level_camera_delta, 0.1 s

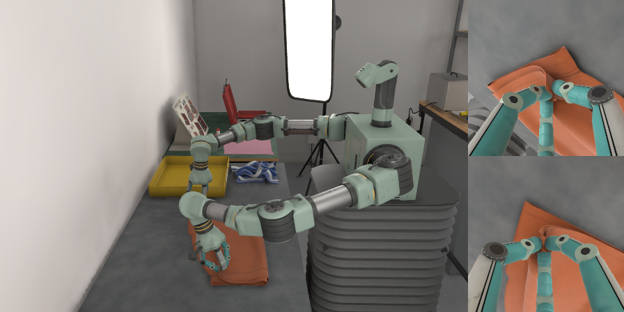R -151 773 1470, -6 100 0, 100 6 -4, 4, tips 0 -14 145, 9 1 146, -7 1 146. L -49 796 1061, 34 94 -2, -94 34 4, 6, tips 0 17 145, -1 0 144, -14 -8 144. Base. Camera 1542, -1 37 93, 100 2 0

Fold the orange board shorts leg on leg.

R489520499500500501517t500520487i470486476m529486475 L496508500500500498505t500481490i477513479m524513484
